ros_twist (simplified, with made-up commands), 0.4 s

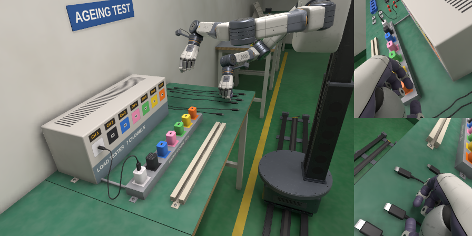R 424 160 20, -12 0 -99, 4 100 0, 10, tips 18 29 107, 18 65 108, 6 44 74, -10 41 66, -21 39 59. L 642 286 215, 12 -1 -99, -10 -100 0, 10, tips 18 -29 106, 18 -65 108, 6 -43 74, -10 -41 66, -22 -39 59. Base. Camera 265 1409 608, 32 -81 -49, -94 -33 -7

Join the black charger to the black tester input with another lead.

right_twist: {linear: {x: 0.004, y: -0.002, z: -0.057}, angular: {x: 0.00, y: 0.00, z: 0.00}}
right_gripper: {position: 0.010}
right_thumb: {thumb_x: 0.000, thumb_y: 0.000, thumb_z: 0.000}
right_index: {index_x: 0.000, index_y: 0.000, index_z: 0.000}
right_middle: {middle_x: 0.000, middle_y: 0.000, middle_z: 0.000}
right_ring: {ring_x: 0.000, ring_y: 0.000, ring_z: 0.000}
right_little: {little_x: 0.000, little_y: 0.000, little_z: 0.000}
left_twist: {linear: {x: 0.000, y: 0.000, z: 0.000}, angular: {x: 0.00, y: 0.00, z: 0.00}}
left_gripper: {position: 0.010}
left_thumb: {thumb_x: 0.000, thumb_y: 0.000, thumb_z: 0.000}
left_index: {index_x: 0.000, index_y: 0.000, index_z: 0.000}
left_middle: {middle_x: 0.000, middle_y: 0.000, middle_z: 0.000}
left_ring: {ring_x: 0.000, ring_y: 0.000, ring_z: 0.000}
left_little: {little_x: 0.000, little_y: 0.000, little_z: 0.000}
cmd_vel: {linear: {x: 0.000, y: 0.000}, angular: {z: 0.000}}
